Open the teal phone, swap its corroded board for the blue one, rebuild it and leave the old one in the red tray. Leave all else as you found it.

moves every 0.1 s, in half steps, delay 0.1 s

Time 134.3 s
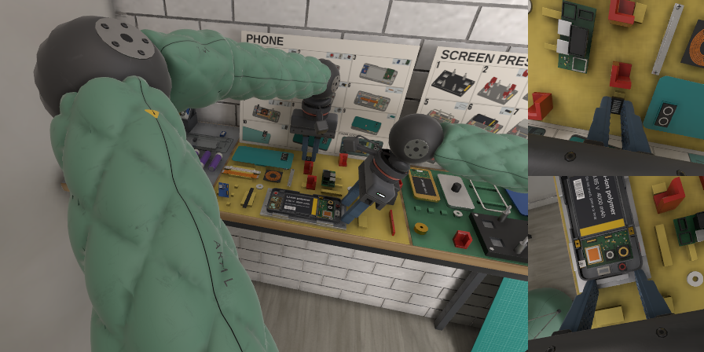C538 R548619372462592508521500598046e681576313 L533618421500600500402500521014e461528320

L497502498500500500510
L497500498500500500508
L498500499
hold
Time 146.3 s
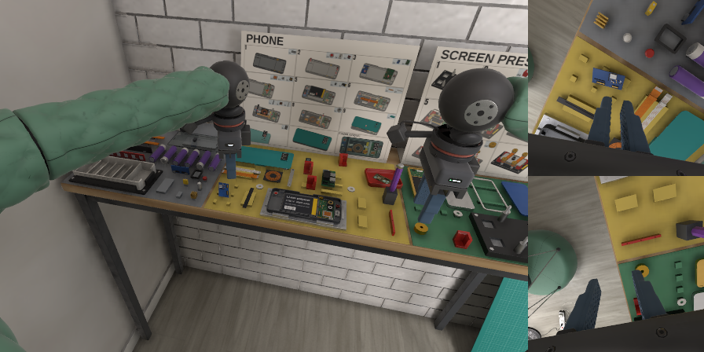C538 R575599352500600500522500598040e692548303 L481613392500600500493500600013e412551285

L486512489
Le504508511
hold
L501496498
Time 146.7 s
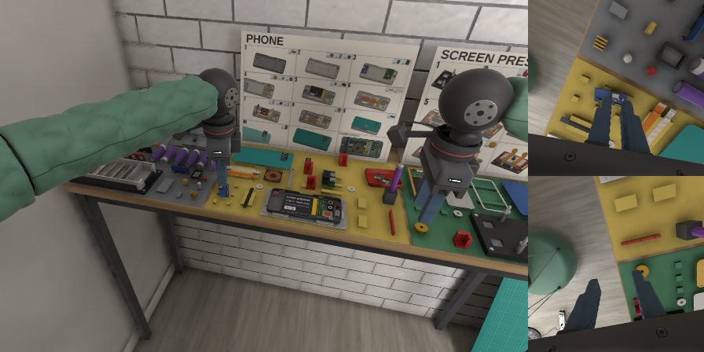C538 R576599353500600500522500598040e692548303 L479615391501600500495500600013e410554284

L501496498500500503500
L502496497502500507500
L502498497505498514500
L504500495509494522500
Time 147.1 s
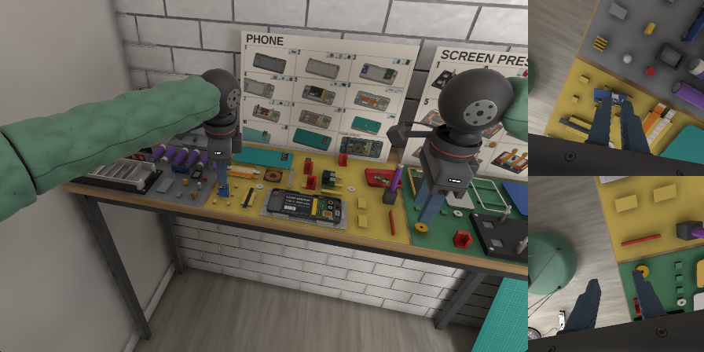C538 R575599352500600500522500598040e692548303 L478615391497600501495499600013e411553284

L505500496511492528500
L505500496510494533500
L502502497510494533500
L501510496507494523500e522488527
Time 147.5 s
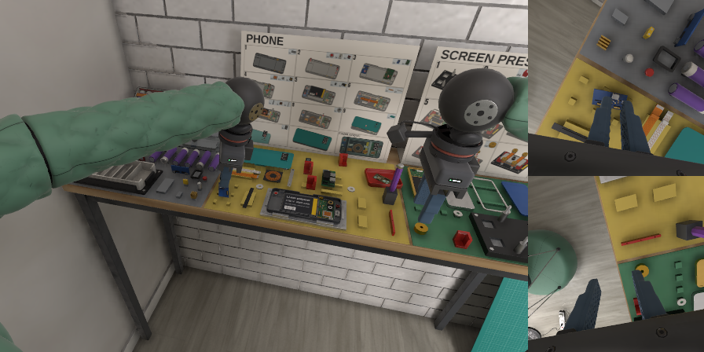C538 R576599352500600500522500598040e692548303 L479616391473596509491488599013e415547288

L497514498504496511500
L496512499502500504500
L498506499
hold
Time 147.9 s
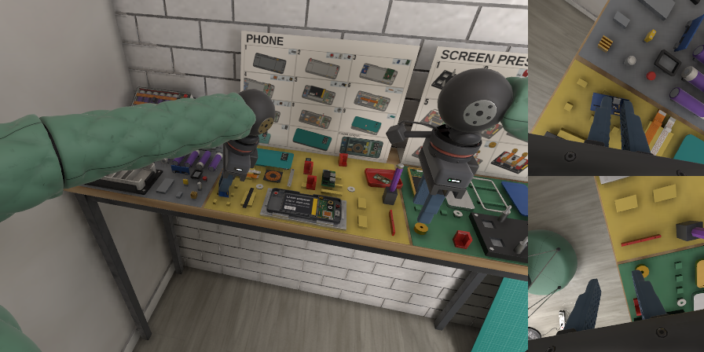C538 R575599352500600500522500598040e692548303 L478619391468594510491486599013e416547289

L501500498500500500487
hold
L500500497
hold
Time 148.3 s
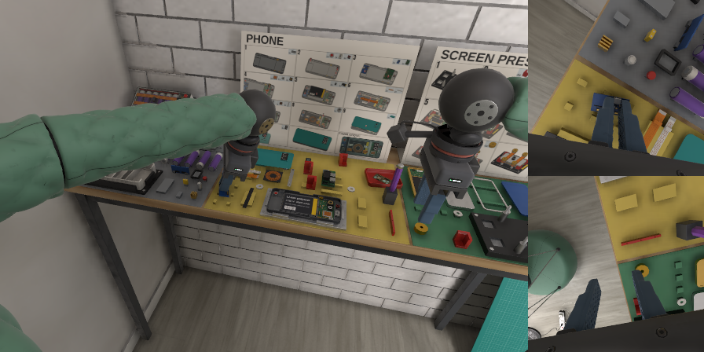C538 R575599352500600500522500598040e692548303 L479619391468594510491486599008e416547289

hold
L500496497
L502492497
L505478496498502499500
L516462492498504496500
L542460484494512488500
L568466474492520481500
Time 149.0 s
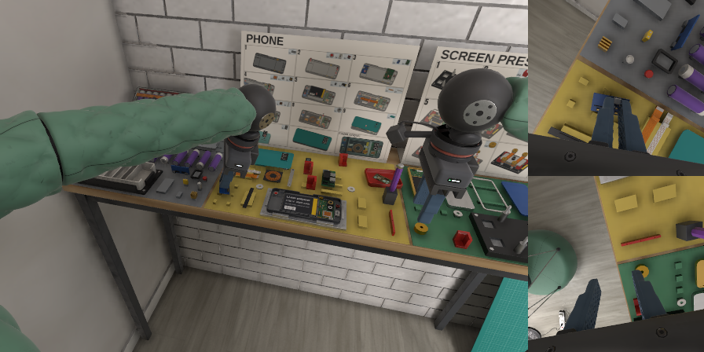C538 R575599352500600500522500598040e692548303 L481614390471595510493488599008e416545288

L584480468488526476500e512502517
L590492468487528475500e513508522
L590500468486528472500
L585504471488526473500
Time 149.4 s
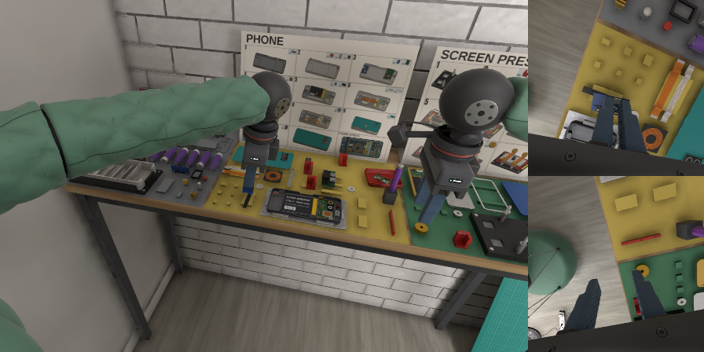C538 R575599352500600500522500598040e692548303 L499611384488599505511496599008e417545290

L560516478490518483500
L534522485494508491500
L514516491
L504504495
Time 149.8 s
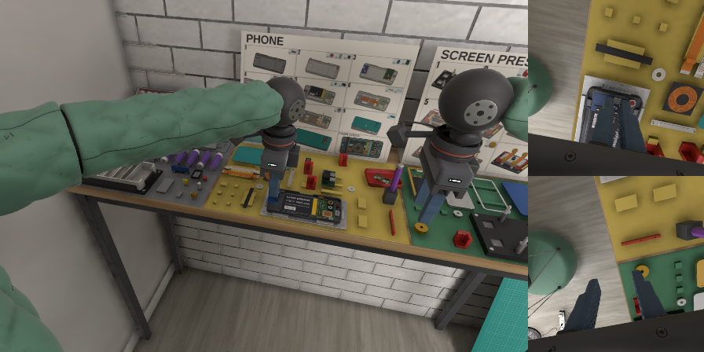C538 R575599352500600500522500598040e692548303 L509615380499600500521500598008e419546292

hold
hold
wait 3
L502496497
hold
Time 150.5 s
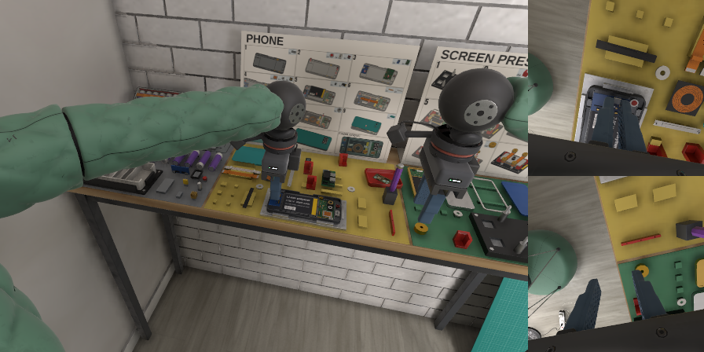C538 R575599352500600500522500598040e692548303 L509616380500600500521500598008e419546292

hold
L501496498
hold
L501502498
L502506497
L502508497
L500506497
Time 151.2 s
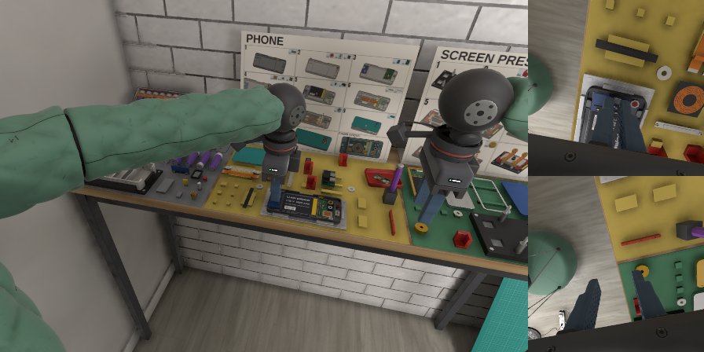C538 R575599352500600500522500598040e692548303 L510617380500600499521500598008e419546293

L500504497
L501502498
L501502498
L502502497
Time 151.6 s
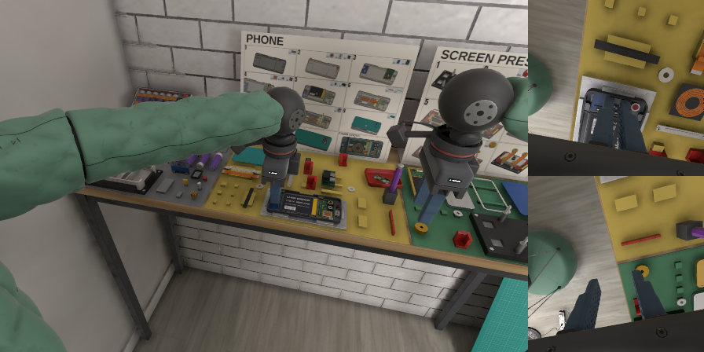C538 R575599352500600500522500598040e692548303 L509619380500600500521500598008e419547293

L502506497
L502510497
L500512497
L500514497
hold
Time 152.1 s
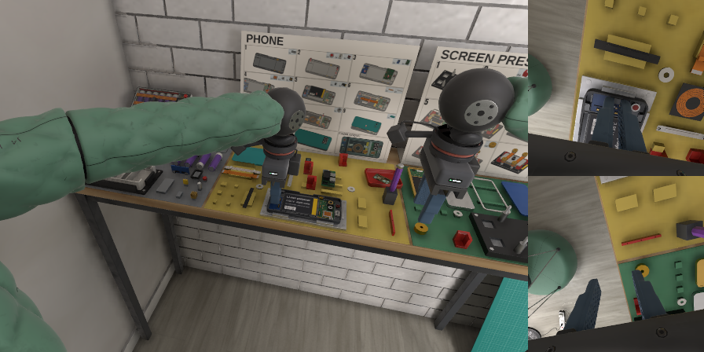C538 R575599352500600500522500598040e692548303 L509619380500600500521500598008e419547293

hold
L502506497
L502500497500500500510
L502498497500500500504
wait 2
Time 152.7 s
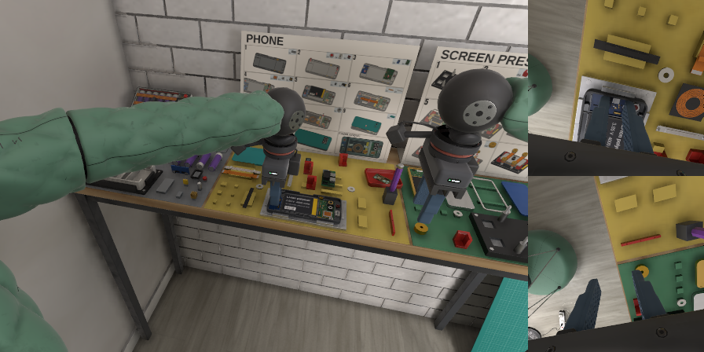C538 R575599353500600500522500598040e692548303 L509619380500600500521500598012e419547293

L502494497
L504480501501492498500e507502510
L508466509501480498500e515496516
L517462528500460500500
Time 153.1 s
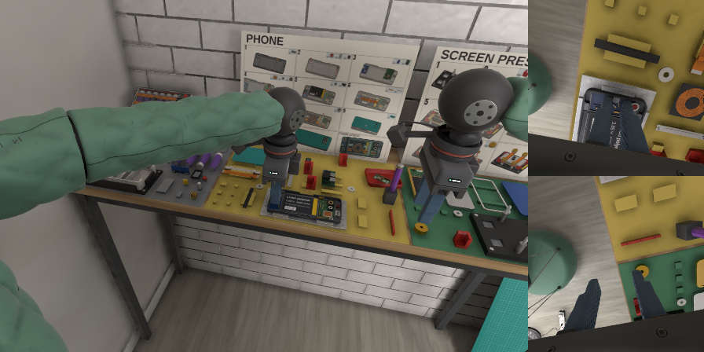C538 R575599352500600500522500598040e692548303 L510618380500600500519500598012e419547293

L528466546500444500509
L537478561500432500500
L541490569502424501500
L542496570502424501500e574478564
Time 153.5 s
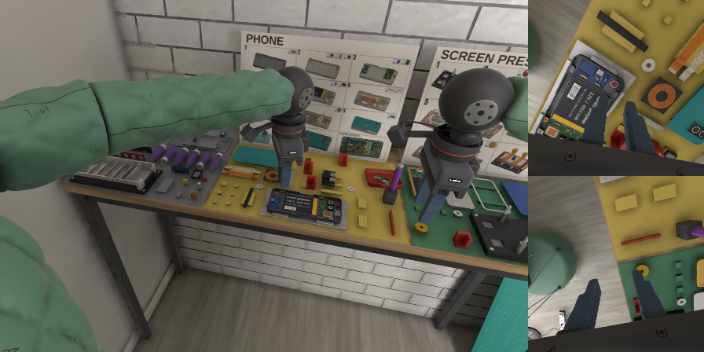C538 R576599352500600500522500598040e692548303 L515611390501600500480500598021e428540299

L541496569500424500500
L541496571500422500500
L542496570502424501500
L542494567503426500500
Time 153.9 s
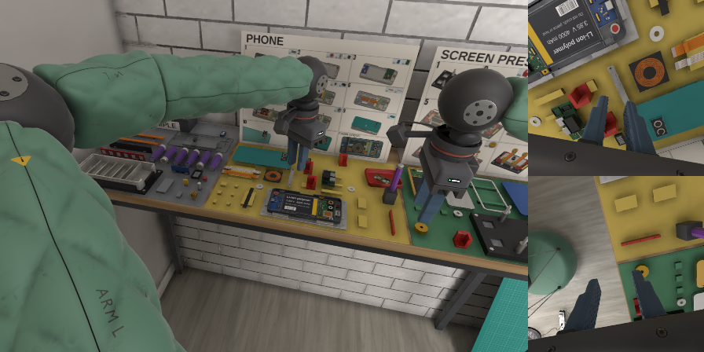C538 R575599352500600500522500598040e692548303 L525612408500600499425500566021e447532313

L537498561503432500500
L528504546500446500500
L518506529500464500500
L509504512503482500500
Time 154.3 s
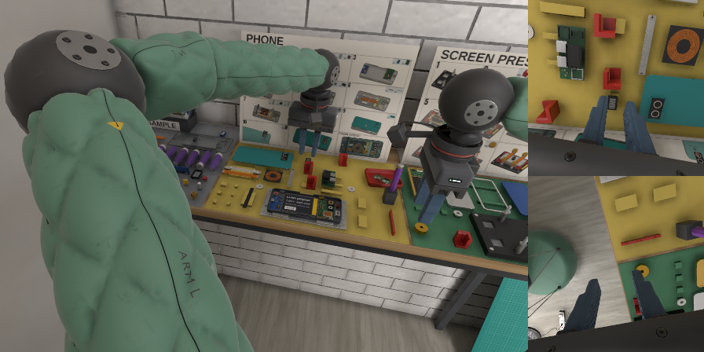C538 R575599352500600500522500598040e692548303 L532612419500600499404500529021e457530319

hold
hold
L501496498
L501498498
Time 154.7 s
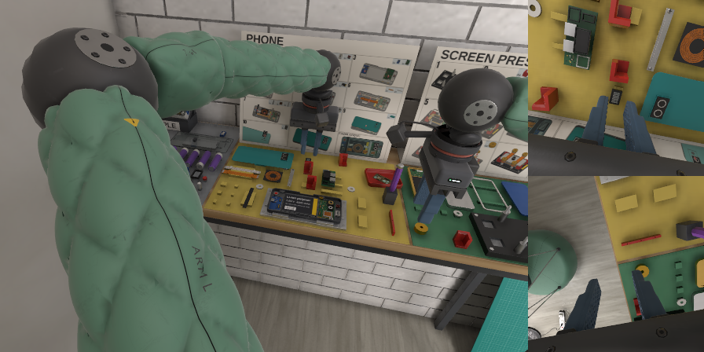C538 R575599352500600500522500598040e692548303 L533613421500600500402500521021e459530320

L501508498
L502516497
L502520497
L501518496
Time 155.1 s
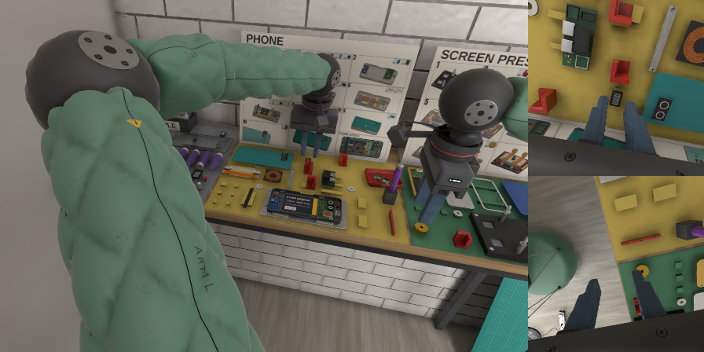C538 R576599352500600500522500598040e692548303 L533615421500600500402500522021e459531320

L501512496
L501504498
L501498498
hold
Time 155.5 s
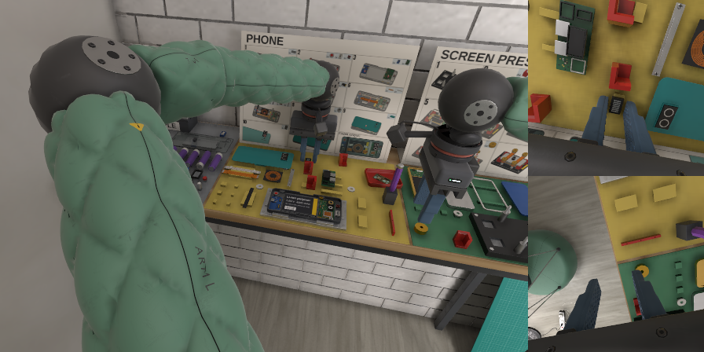C538 R575599352500600500522500598040e692548303 L533619421500600500402500522021e459532321

L502496497500500500496
hold
L501496498
L501496498500500500496
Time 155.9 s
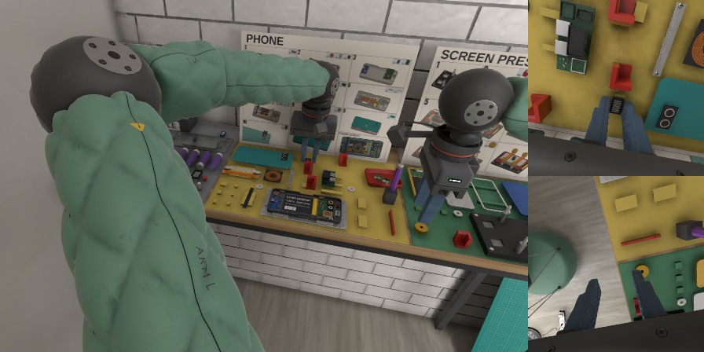C538 R575599352500600500522500598040e692548303 L533619421500600500402500522017e459532321

hold
L500496497500500500496
hold
hold
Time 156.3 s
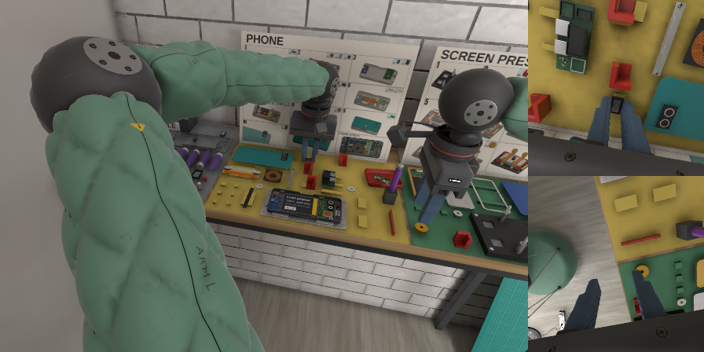C538 R575599352500600500522500598040e692548303 L533619421500600500402500522014e459532321

L502496497
L502494497
L502488497
L501474498
L499460494e508504506
L490452477e490498493
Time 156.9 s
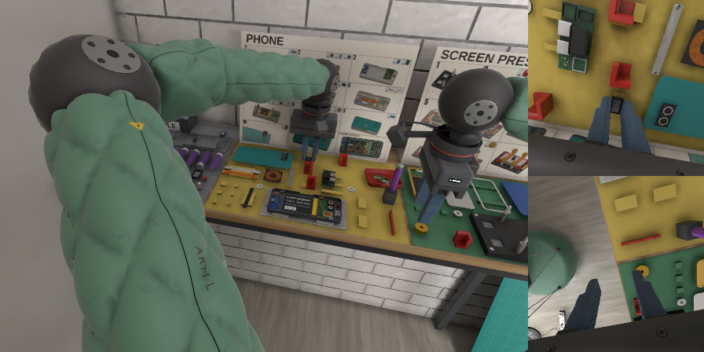C538 R575599352500600500522500598040e692548303 L533617421500600500402500522014e459531320

L477452455e473492479
L463468429e451496465
L455486413e437504457
L452496408e432512454
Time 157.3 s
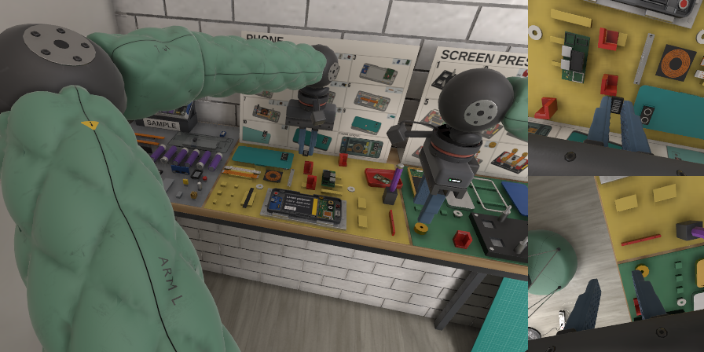C538 R575599352500600500522500598040e692548303 L527608409500600501402500522014e446528310

L452496408e433514449
L451498405e433520446
L453498407e434526448
L453506409499498502500e437532450
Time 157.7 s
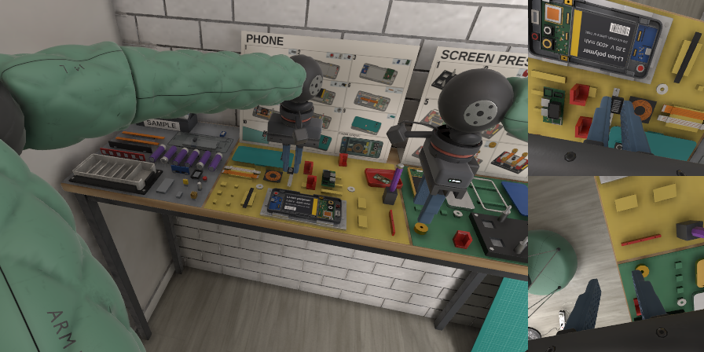C538 R575599352500600500522500598040e692548303 L517608393501600501402500522014e433530299

L458516420
L474526448
L489530472
L498518489
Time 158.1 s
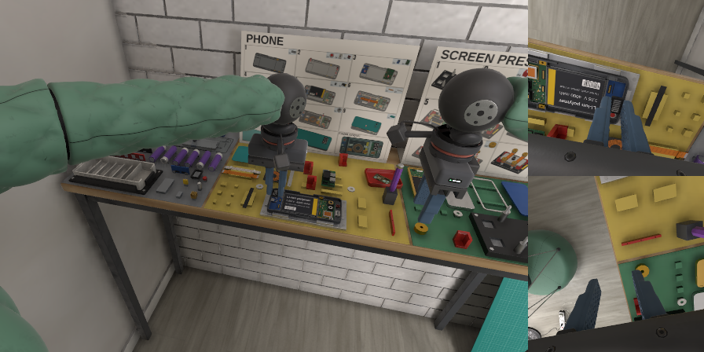C538 R575599352500600500522500598040e692548303 L508612377500600501402500521014e420537288

hold
hold
hold
hold
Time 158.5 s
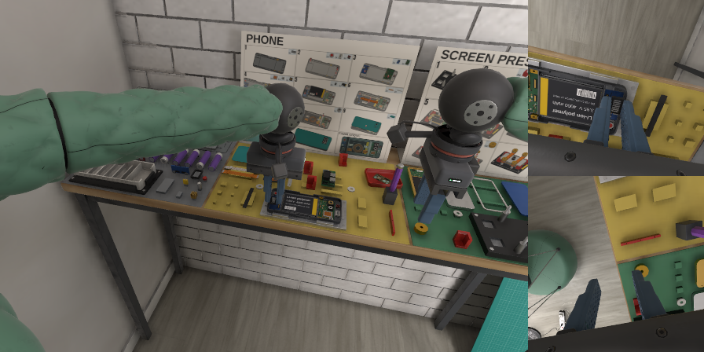C538 R576599353500600500522500598040e692548303 L508615376500600500402500521014e419538288

L501502498
L501508498
L501506498
L501502498
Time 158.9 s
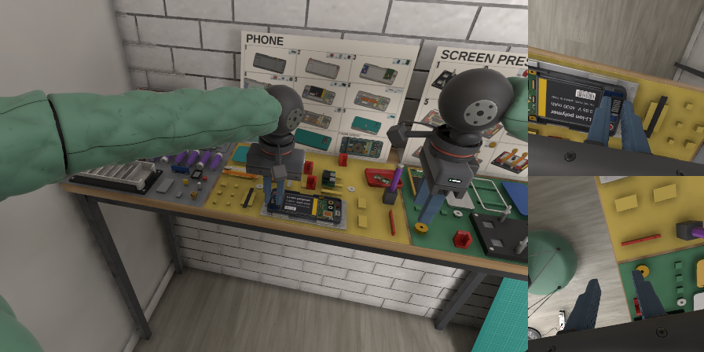C538 R575599352500600500522500598040e692548303 L508616376500600500402500521014e419538288

L501500498
L500500497
L501500496
L502500497500500500510
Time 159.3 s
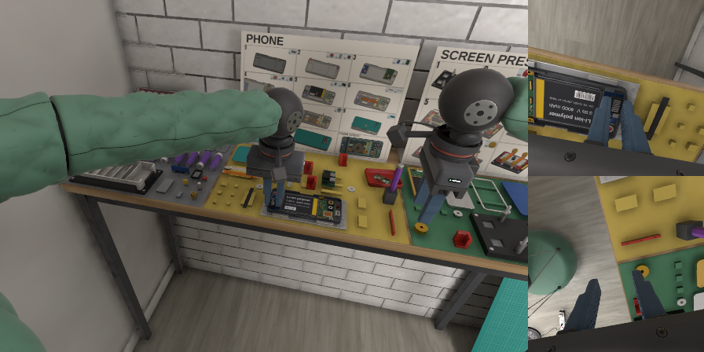C538 R575599352500600500522500598040e692548303 L508617376500600500402500521014e419538288

L501498498500500500504
hold
hold
L502496497500500500496
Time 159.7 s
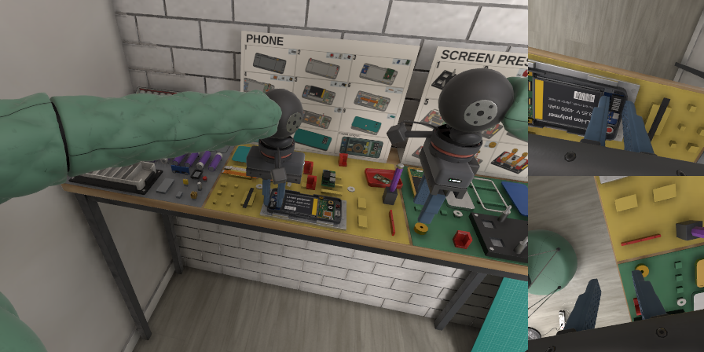C538 R575599352500600500522500598040e692548303 L508618376500600500402500521018e419538288

L505492496
L506488495500500500496
hold
L502494497500500500497
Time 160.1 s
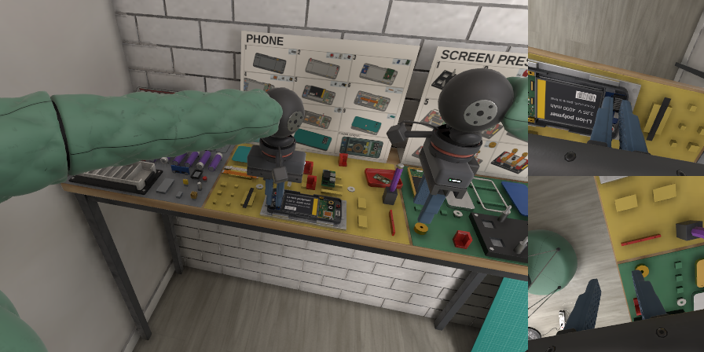C538 R575599352500600500522500598040e692548303 L508617376500600500402500521009e419538288

L501500498
L501504498500500500497
L501506498
L502506497
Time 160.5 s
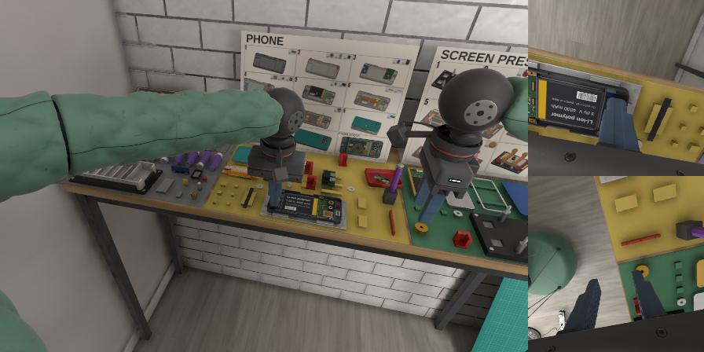C538 R575599352500600500522500598040e692548303 L509617376500600500402500521000e419538289

L502506497
L501510496
L500514497
L500516497
